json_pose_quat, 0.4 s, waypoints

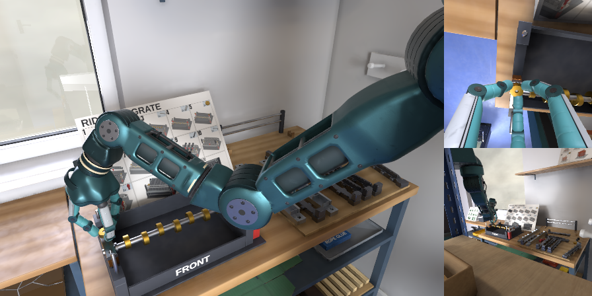R 326 488 109, -1 -1 -100, -4 -100 1, 19, tips 0 -19 151, 14 8 151, -16 9 152. Base. Camera -205 324 562, 87 -15 -46, -18 -98 -1
{"arm": {"position": [0.326, 0.488, 0.109], "rotation": [0.005, 1.000, -0.022, -0.004], "gripper": 0.019, "thumb": [0.000, -0.019, 0.151], "index": [0.014, 0.008, 0.151], "middle": [-0.016, 0.009, 0.152]}, "base": [0.000, 0.000, 0.000]}

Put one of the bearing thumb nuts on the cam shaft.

{"arm": {"position": [0.325, 0.490, 0.109], "rotation": [0.003, 0.979, 0.205, 0.002], "gripper": 0.023, "thumb": [0.000, -0.022, 0.151], "index": [0.015, 0.009, 0.151], "middle": [-0.018, 0.011, 0.152]}}
